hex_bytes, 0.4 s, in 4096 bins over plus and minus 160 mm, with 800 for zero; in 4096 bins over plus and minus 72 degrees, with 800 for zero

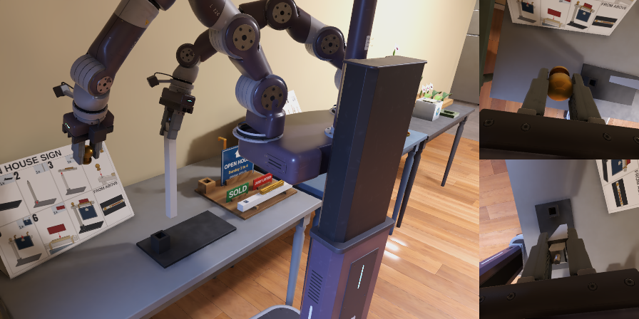R -181 381 1019, -23 94 -24, -72 0 69, 24. L -340 371 819, -26 91 31, 65 -7 76, 31. Base. Camera 746, 2 40 91, 100 -6 0

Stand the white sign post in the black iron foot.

A896958EB7FA8017FEFFF7FC7FC7FE800800800FF5800800800
